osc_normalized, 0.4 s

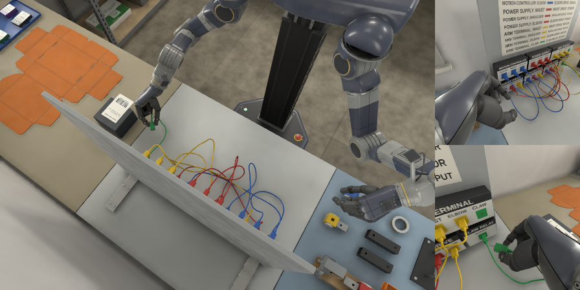R 493 -281 168, 43 40 -81, 66 -75 -1, 3, tips 16 34 124, 16 59 125, 6 45 63, -10 43 56, -22 42 51. L 422 360 271, -3 -61 -79, -95 25 -16, 11, tips 15 -28 124, 15 -65 125, 7 -43 74, -10 -40 66, -21 -39 59. Base. Camera 738 181 1056, -31 -23 -92, -54 84 -3

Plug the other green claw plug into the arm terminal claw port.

[0.097, 0.026, 0.081, -0.010, 0.000, -0.649, 1.00, 0.000, 0.000, 0.000, 0.000, 0.000, 0.000, 0.000, 0.000, 0.000, 0.000, 0.000, 0.000, 0.000, 0.000, 0.000, 0.000, 0.000, 0.000, 0.000, 0.000, 0.000, 0.77, 0.000, 0.000, 0.000, 0.000, 0.000, 0.000, 0.000, 0.000, 0.000, 0.000, 0.000, 0.000, 0.000, 0.000, 0.000, 0.000, 0.000, 0.000]
